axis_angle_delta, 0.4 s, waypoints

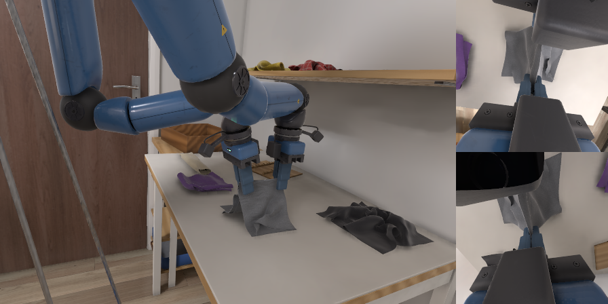R 556 70 89, 0 1 -100, -2 100 1, 6. L 451 68 91, 28 0 -96, 2 -100 1, 11. Base. Camera 134 -460 336, 43 87 -25, 90 -42 8

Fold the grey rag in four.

right position: 0.3 -0.2 2.9; rotation: 0.01 0.03 -1.00 2.3; gripper: 0.2
left position: 0.2 0.4 2.9; rotation: 0.15 0.00 -0.99 2.3; gripper: 0.5
base: 0.0 0.0 0.0
